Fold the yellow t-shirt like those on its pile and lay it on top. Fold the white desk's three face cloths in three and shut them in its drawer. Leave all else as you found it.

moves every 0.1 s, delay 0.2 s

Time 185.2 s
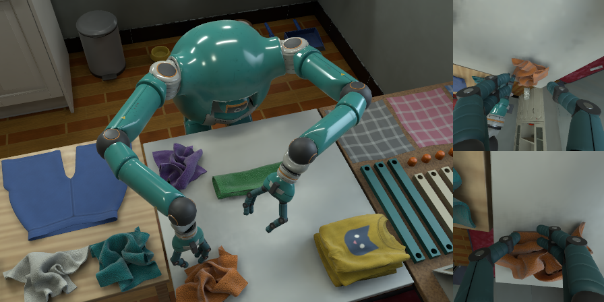C552 R483796383507599488587500550026t500478646i512521647m488521647e427739444 L532766401458581459569500428060t500539645i512462647m488462647e603727482

hold
R501501499
R502503497
R502503496
R501503496
R501503497
R502503497
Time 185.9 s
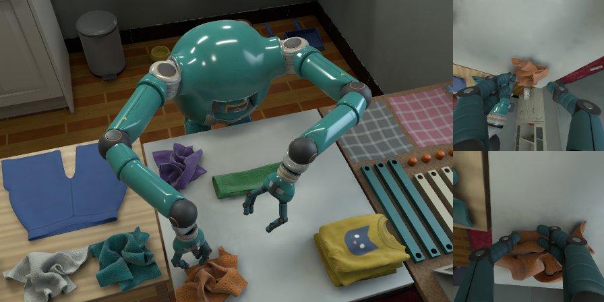C552 R483797382507599488587500550026t500478646i512521647m488521647e428740444 L532766401458581459569500428060t500539645i512462647m488462647e603727482

R502503496
R502503496
R501503498
R500503500
R500503500
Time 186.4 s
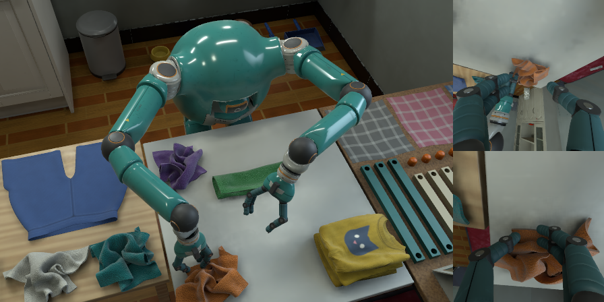C552 R484798380507599488587500550026t500478646i512521647m488521647e430741443 L532766401458581459569500428060t500539645i512462647m488462647e603727482

R500503500
R500504500
R500500500
hold
hold
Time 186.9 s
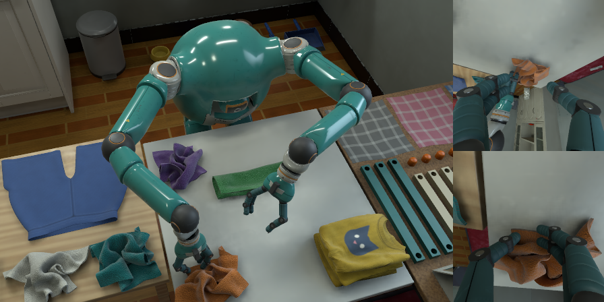C552 R484799380507599488587500550026t500478646i512521647m488521647e430741443 L532765401458581459569500428060t500539645i512462647m488462647e603727482

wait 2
Rm500501500
hold
R500501500
R500502499
hold
R500502500t500499500
R500503500
Rt500501500i500498500
Rt500503499i500497499m500498500
Rt500509497i500492497m500494498
R500503500t500514495i500489496m500489497
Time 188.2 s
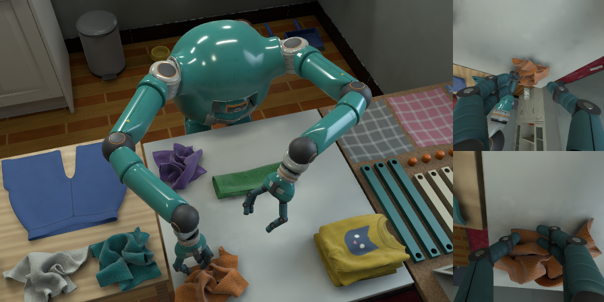C552 R484799380507599488587500550024t500479645i512520647m488521646e430741443 L532766401458581459569500428060t500539645i512462647m488462647e603727482

Rt500512496i500490497
R501502500t500505499i500496499m500496499
Rt500496503i500502502m500502502
R500501499t500494503
R500502499i500503502
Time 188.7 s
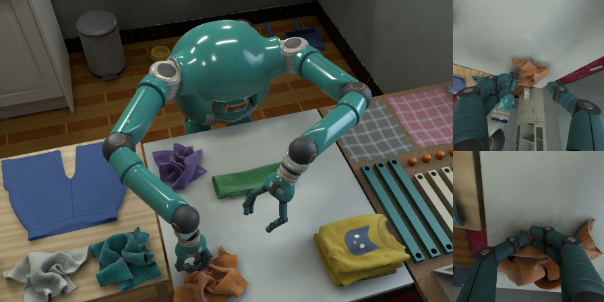C552 R485800380507599488587500550002t500491641i512510643m488511644e430742443 L532766401458581459569500428060t500539645i512462647m488462647e603727482

R500503500t500497502m500501501
hold
Rt500497502m500502501
Ri500503502
Rt500496502i500504502
R501504500i500503502
R501503500t500499501i500501501m500499500
Rt500505498i500497499m500495498
Rt500510496i500493497m500491497
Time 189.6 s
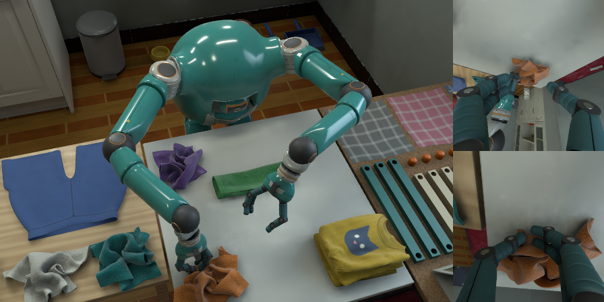C552 R485800380507599488587500550008t500487644i512511645m488513646e431741443 L532766401458581459569500428060t500539645i512462647m488462647e603727482

Rm500493498
R500502501t500508497i500494498m500494498
R501502501i500494498m500494498
R501503500i500494498
Rt500508497i500494498m500493498
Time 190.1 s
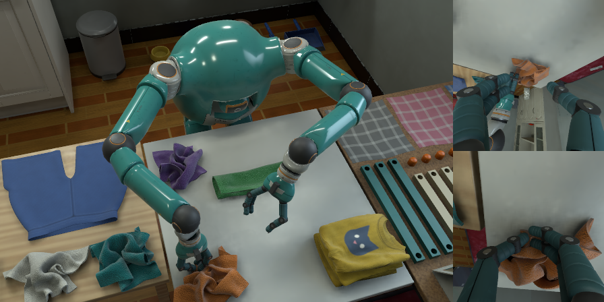C552 R485800380507599488587500550000t500493642i512508644m488509644e431742443 L532766401458581459569500428060t500539645i512462647m488462647e603727482

R500503500
hold
Ri500493498
R501503500t500508496m500493497
Rm500492497
R501503501t500508497
hold
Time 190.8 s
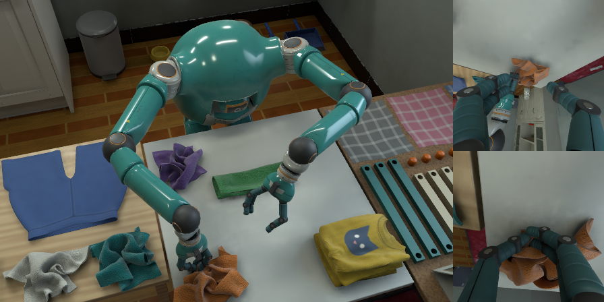C552 R485800380507599488587500550000t500494642i512503643m488508645e431742442 L532766401458581459569500428060t500539645i512462647m488462647e603727482

Ri500498499
Rt500508496i500498499m500491497
R501504500
Ri500498500
R500503500
hold
Rt500509496i500498499
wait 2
R499499501500501500500
R499496502
R497491503500502501500m500490496
R496486504500504501500t500505498i500501501m500493498
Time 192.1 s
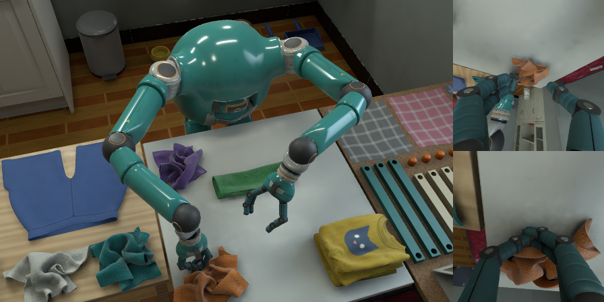C552 R485800381507599488587500549000t500495643i512501643m488509645e430742443 L532766401458581459569500428060t500539645i512462647m488462647e603727482

R495482506500505500500t500501500i500504502m500496499
R494481507500505500500
R494480507500505501500i500502501
R494480507500504501500
R494480508500504500500t500502499
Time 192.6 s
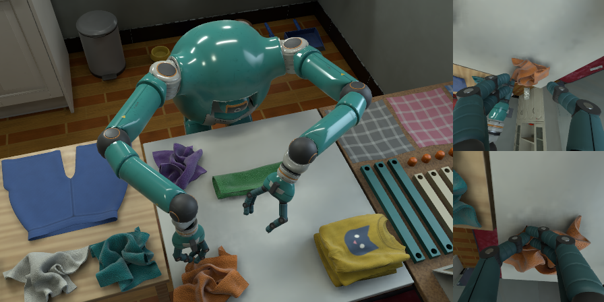C552 R482791383505599487591501542000t500494643i512504644m488509646e427738444 L532766401458581459569500428060t500539645i512462647m488462647e603727482

R493480509500504500500
R494481510501504500500
R494482510501504499500
R494482510500504499500
R493481510500504500500e492488507
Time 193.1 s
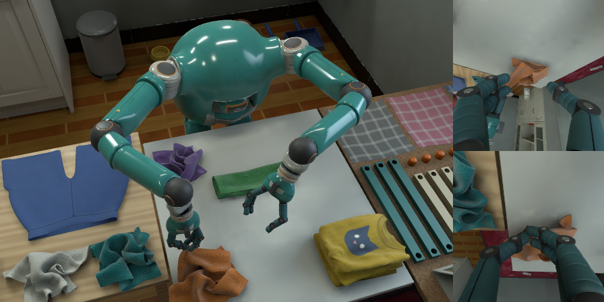C552 R479780388504599487594501535000t500494643i512504644m488509646e423733446 L532766401458581459569500428060t500539645i512462647m488462647e603727482

R494483510501503500500
R495486509501503500500
R497490506500502499500
R497493504500502499500
R498497503
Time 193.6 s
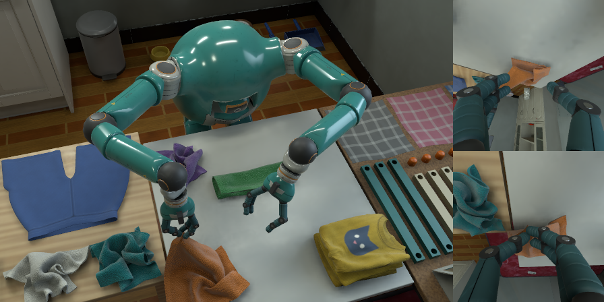C552 R476771393504599487596500529000t500494644i512504644m488509646e419729449 L532766401458581459569500428060t500539645i512462647m488462647e603727482

R500499501
hold
hold
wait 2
R500500501 L500500500500502499500t500494500i500506500m500505500
R499500503 L500500501499504497500t500490500i500510500
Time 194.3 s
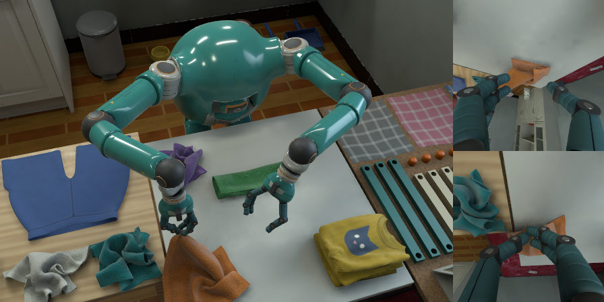C552 R475770394504599487596500527000t500494644i512504644m488509646e418728450 L532766401458581459569500428060t500539645i512462647m488462647e603727482

R498500505 L499501502499506496500t500495500i500505500m500505500
R497500507499500499500 L499501502498508494500t500495500i500505500m500505500
R497500508 L499501502498511493500t500497500i500503500m500505500
R497499509499500499500 L499500503498512492500t500498500i500502500m500502500
R497499509 L499501503498512492500t500493499i500505499m500505499
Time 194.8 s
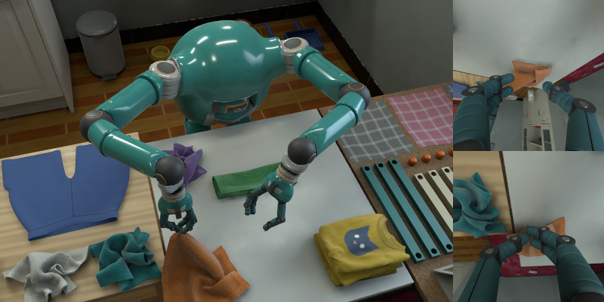C552 R474770396505599486596499528000t500494644i512504644m488509646e416728451 L532766402459583461563495422046t500532645i512469647m488467647e601727482

R497499510499500499500 L499501503497512492500t500498499i500502499m500503499
R497499509499500498500 L498501503497512492500t500501500i500501500m500502500
R497499509 L498502503498512491500i500499501
R497500509500499499500 L498502503498512491500
R497500509500499499500 L498502503498512492500
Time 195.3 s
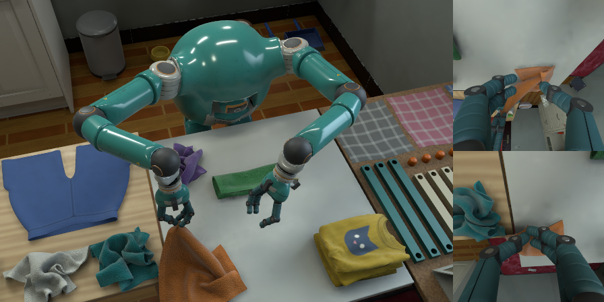C552 R472769401507598484596497528000t500494644i512504644m488509646e410728455 L531767404465588467539482410038t500528645i512473646m488472646e596726480

R497500509500500499500 L498502503498512492500
R497499509499500499500 L498502503497512492500
R497499509499500498500 L498502504497512492500
R497499508 L497502504498512492500
R497500508500500499500 L497502504498512491500
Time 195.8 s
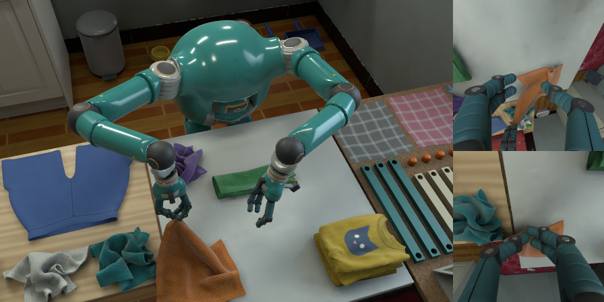C552 R471769406509598483596496528000t500494643i512504644m488509646e405728459 L530768405472592471514474404040t500529645i512472647m488472647e593725479

R496500509499500499500 L498502503498512491500
R496500509499500499500 L497503504498513492500
R497500508 L497502504498513492500t500496500i500505500m500504500
R497499508500500499500 L497502504498513493500i500506500m500505500
R497499508499500498500 L497502504499513494500t500496500m500505500
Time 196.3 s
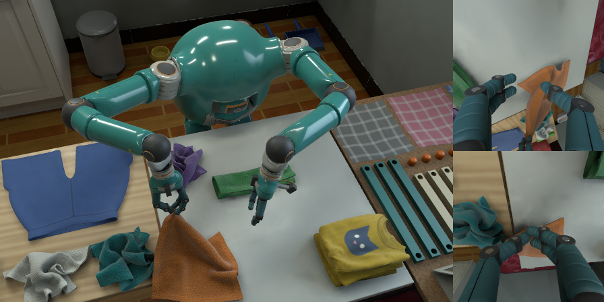C552 R469769410511598482596494528000t500494643i512504644m488509646e401727462 L529769407480594474489471405040t500529645i512472647m488472647e589724478

R497500508 L497503504501513494500t500499500i500501500m500501500
R497500508500500499500 L497503504501514494500t500496499i500504499m500503499
R497499508500500499500 L496503504501514495500t500497500i500501500m500502500
R497499508499500498500 L496503504501514495500t500497499i500504499m500503499
R496500508 L496503504500513494500t500499501i500499500m500500501
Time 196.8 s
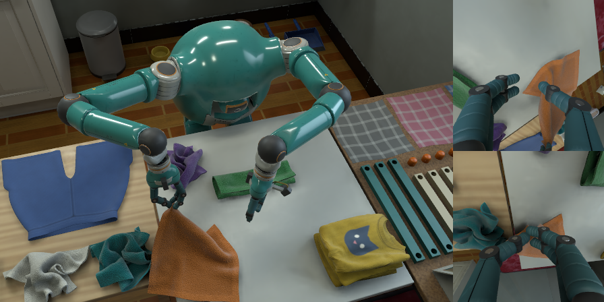C552 R467769415513597481596492528000t500494643i512504644m488509646e398727466 L527770410486596478462474411030t500524645i512478647m488477646e585724477

R496500508499500499500 L496504504500513494500t500500501i500499500
R497500508 L495504504501514494500
R497500507500499499500 L495504504501514495500
R497500507500499498500 L495504505500514495500m500500499
R496499508499500498500 L495504505500514494500
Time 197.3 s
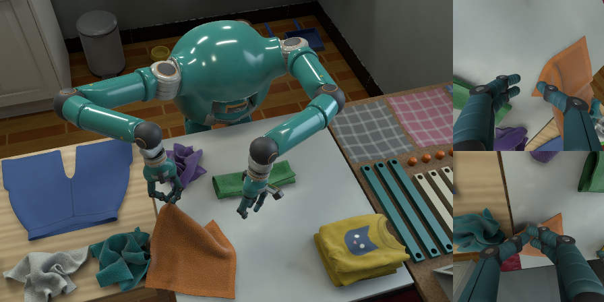C552 R465769419516597479595491528000t500494643i512504644m488509646e394726471 L525772412491598483437481424026t500522646i512479646m488478647e580724476

R496499508 L495504505500513494500
R496500507499500499500 L495504505501513494500
R497500507 L494504505501514494500
R497499507500500499500 L494504505500514495500
R497499506500500499500 L495504505500512495500
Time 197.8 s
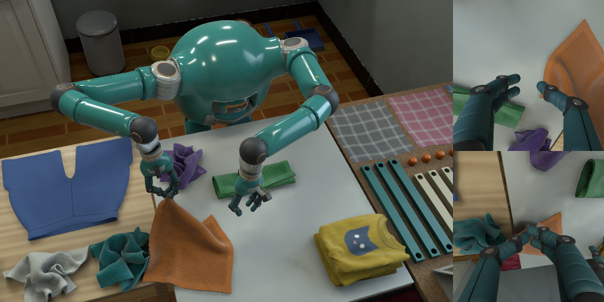C552 R463768423519596478595488529000t500494643i512504644m488509646e390726477 L522775415498599486417491445026t500522646i512479646m488478646e575725475

R497500506499500499500 L496504504501510495500
R498500504 L496502502501508497500
R499500503500500499500 L497502502500506498500
hold
hold
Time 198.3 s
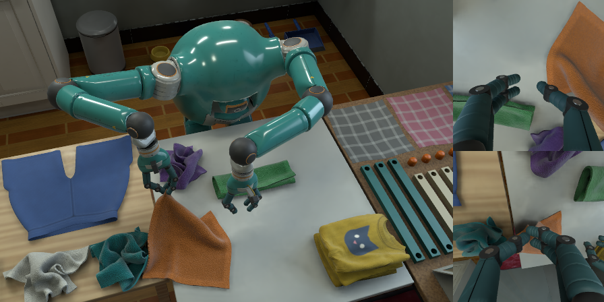C552 R462768426520595477595487529000t500494643i512504644m488509646e388725480 L519777417503599487408498462026t500522646i512479646m488478646e572725474

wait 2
L499500500t500499500i500501500
R499500499 L496501501501499500500m500501500
R498500498 L491502503501498500500
R497500497 L486504504502497501500
R497500496 L482506504503496501500
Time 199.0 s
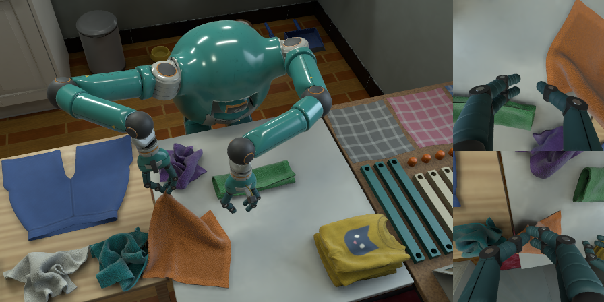C552 R462768426521595478595486529000t500494643i512504644m488509646e388725480 L518777417504599487407499464025t500522646i512479646m488479646e571725474

R496500495 L479509504503495501500
R496501495 L477511505503494502500
R495501495 L478513505504494502500
R495500494 L478514504504494501500
R494500494 L479515503503494501500
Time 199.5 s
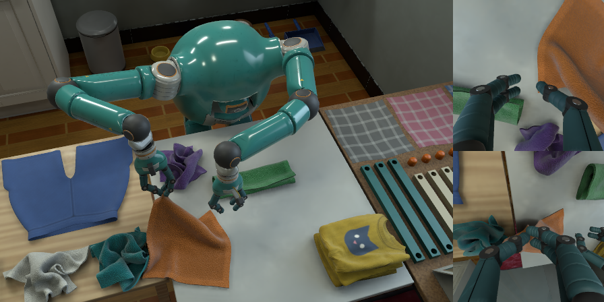C552 R460768424521595478595486529000t500494643i512504644m488509646e388725480 L508781419502600492410499456025t500521646i512480646m488479646e561728474

R494501494 L481516502503494501500
R495500495 L484516502502494501500
R496500495 L486516502502495501500
R496500496 L490513501501497501500
R497501498 L494509500501498500500
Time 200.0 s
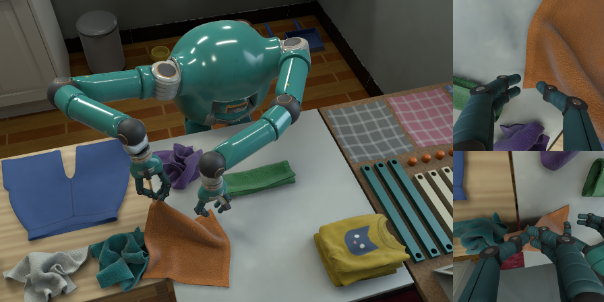C552 R457769421521595478595486529000t500494643i512504644m488509646e387725481 L497789421501600499416500446025t500521646i512480646m488479646e549734474

R499500499 L497504500
hold
R500500500 L500500500
hold
hold
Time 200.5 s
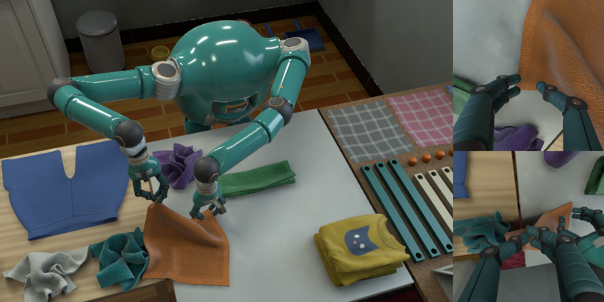C552 R456769420521595478595487529000t500494643i512504644m488509646e387726481 L494793421500600500418501443025t500521646i512480646m488479646e544737475

hold
L499502501
L499504501
L499505502
L498505502
L498505501
L498505502
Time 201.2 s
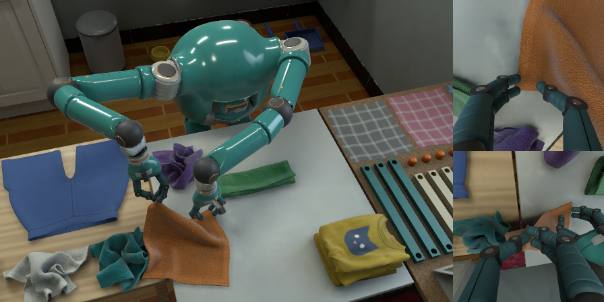C552 R456769420521595478595487529000t500494643i512504644m488509646e387726481 L494795421500600500418500443025t500521646i512480646m488479646e545738475

L499505502
L499504501
L499504500
L499504500
L500504500
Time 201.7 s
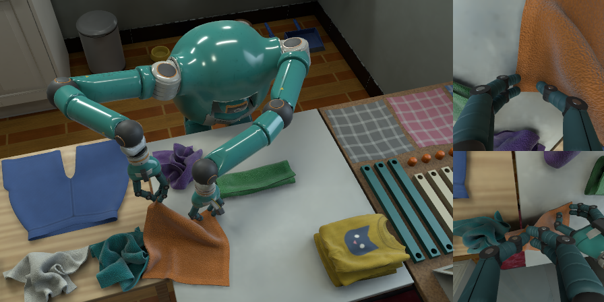C552 R456769420521595478595487529000t500494643i512504644m488509646e387726481 L493798422500600500418500443025t500521646i512480646m488479646e545739475

L500505500t500501500
L500500500m500500501
L500499500
hold
hold
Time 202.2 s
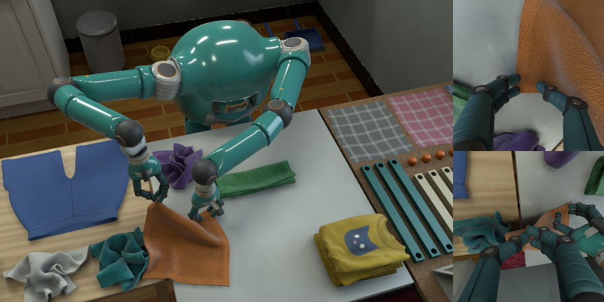C552 R456769420521595478595487529000t500494643i512504644m488509646e387726481 L493798422500600500418500443025t500521645i512480646m488479647e545739475

Li500499501
hold
L500501500
L500502500
hold
L500502500
L500503500
Li500499500
Lt500497499i500503499m500503499
L499503500t500493498i500506498m500506498
Lt500488496i500510497m500510497
L498502499t500487495i500511497m500511497
Lt500490496
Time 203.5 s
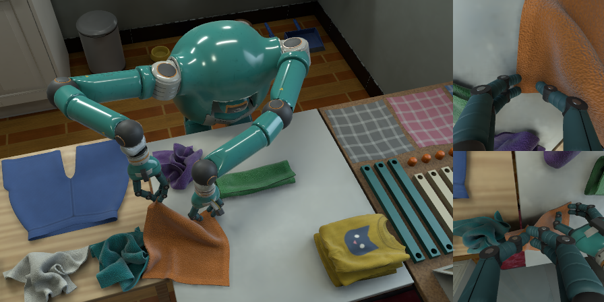C552 R456769420521595478595487529000t500494643i512504644m488509646e387726481 L493798422500600500418501443020t500519645i512482646m488482646e544739475

L499502499t500493498i500506499m500506499
L499502499i500505499m500506499
L498502499t500494499i500505499
L498502498t500493497i500506498m500506498
L498503499i500507498m500507498
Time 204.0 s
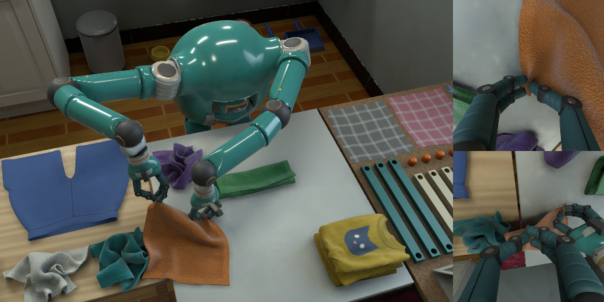C552 R456769420521595478595487529000t500494643i512504644m488509646e387725481 L492799422500600500418501443001t500509642i512491644m488490644e543740475

L498503499t500492497
L498502499
L498503499
L497503499
Li500508498
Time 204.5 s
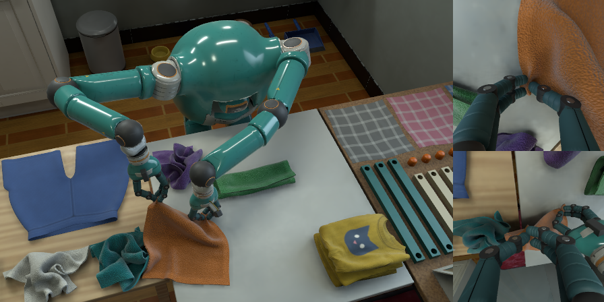C552 R456769420521595478595487529000t500494643i512504644m488509646e387726481 L491799421500600500418501443001t500508642i512491645m488490645e541740476

L498503499m500508497
L499502499
hold
Lt500491496i500508497
L499503500m500508497
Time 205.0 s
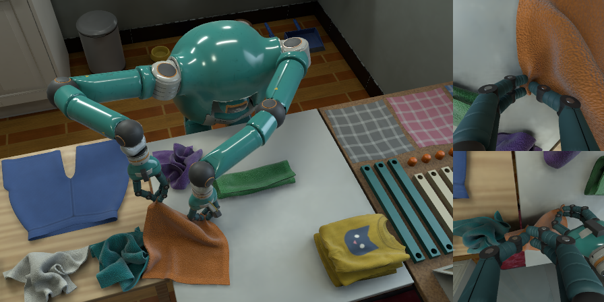C552 R456769420521595478595487529000t500494643i512504644m488509646e387726481 L491799421501600500418501443000t500508643i512491645m488491645e540740476

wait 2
R500498499 L500499500499500501500
R500496498 L501494500499501501500
R500493496501500501500 L503488500499502501500
R500490496 L504481500498503501500
R500488496502500501500 L505477501498504501500m500508497
R500486495 L506475502498504501500
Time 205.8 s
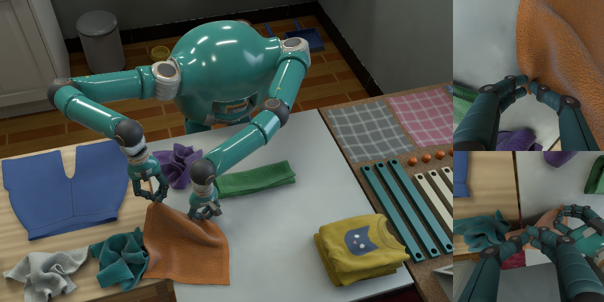C552 R456767419520596478595487529000t500494643i512504644m488509646e388726479 L492795421499600499417499445000t500509643i512492645m488491645e544737475

R501486495502500501500 L506474501498504501500
R501487497 L507474501498504500500
R502487498501500501500 L507474502498505500500m500508497
R502487499501500501500 L507474503498504501500
R502488499501500501500 L507475503499503501500
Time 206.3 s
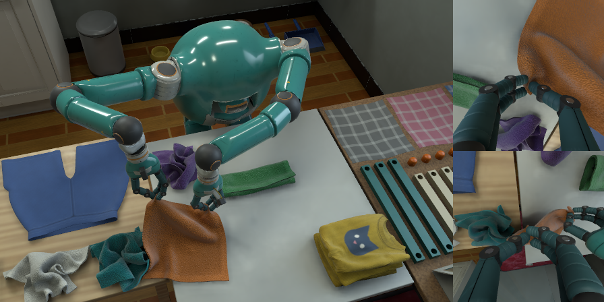C552 R456759417518597481595488529000t500494643i512504644m488509646e392725474 L495781421498600494413496451000t500509643i512492645m488491645e551728475

R503488499501500501500 L508474503499503500500
R504488499502500501500 L508474503499504500500m500508497
R504488500502500501500 L508474503499504500500
R505489500501500502500 L509475504499503500500
R505489499 L509474505499503500500
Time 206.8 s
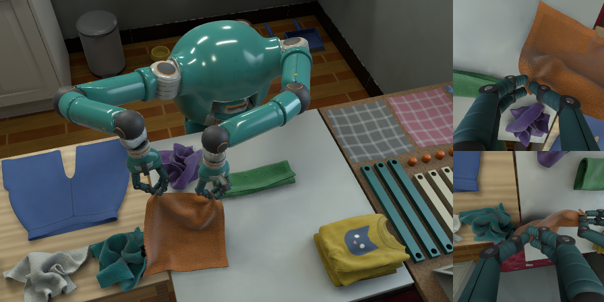C552 R457753416517597484595488528000t500494643i512504644m488509646e395725471 L499768423497600492410493457000t500509643i512492645m488491645e556722476

R506489499501500501500 L510475505499503500500
R506488499501500501500 L510475505499503500500
R507488499501500501500 L510477505499503500500
R507488499501500501500 L512477505498504500500
R508488499502500501500 L512478506
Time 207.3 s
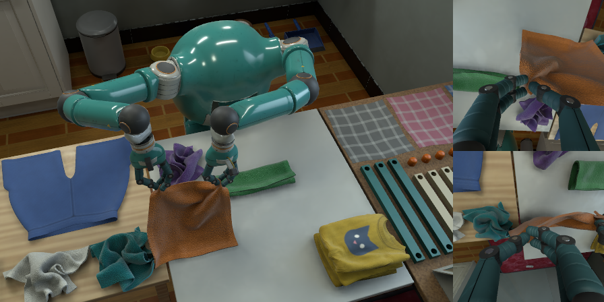C552 R461746416514598486595490528000t500494643i512504644m488509646e400723465 L504753426496599490407492463000t500509643i512492645m488491645e562713478

R508486499502500501500 L513479506499502500500
R510485501501500502500e513491492 L514479506500502499500
R512484504 L514478507500502499500
R514482506500500502500 L516477508500501499500
R516482507501500502500e515485495 L518478508501501499500
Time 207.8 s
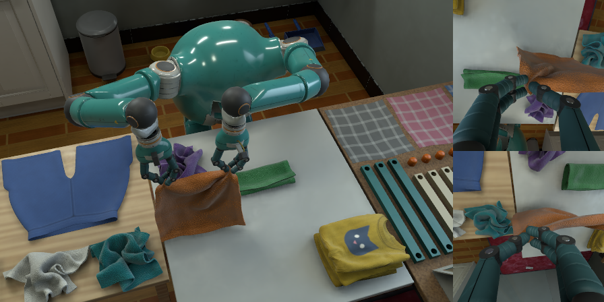C552 R466738416512599488596492528000t500494643i512504644m488509646e407720460 L511741430496599488406492468000t500509643i512492645m488492645e568707481

R518482508e514480499 L519478508501501499500
R519482510501500501500e515481499 L519480509500501499500
R520484511501500501500e516483498 L519482510500502499500
R521486511501500501500e516484498 L521484510
R522489511501500502500e517486497 L521488510500501499500
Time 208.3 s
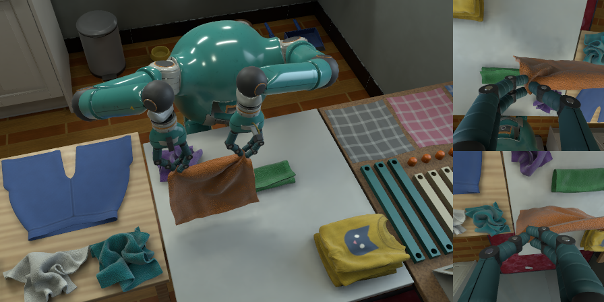C552 R475729421509599490596494528000t500494643i512504644m488509646e416710459 L521729435497599488405494470000t500509643i512492645m488492645e575702485

R521492510 L521492510500501498500
R521496510501500501500 L521496509
R521498509 L521499509501500499500i500508497
R521499509501500501500 L522500509502500499500
R522500510 L522500510m500508497
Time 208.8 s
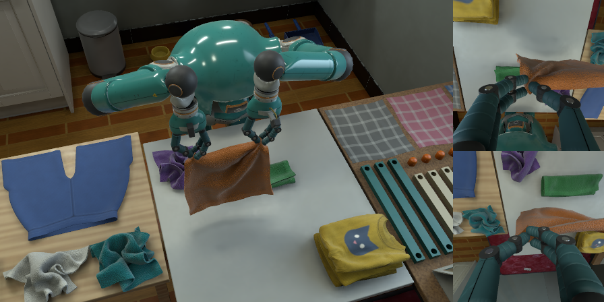C552 R486724427506599491596496528000t500494643i512504644m488509646e425705457 L532724441499599488404496472000t500509643i512492645m488492645e586700488

R523500510 L523500510t500490496
R523500510500500501500 L524500510501500500500
R524500510501500501500e518492498 L524500510e522500510
R524500510 L524500510501500499500m500509497e522496514
R524500510 L525499511501500499500i500509496e521494516
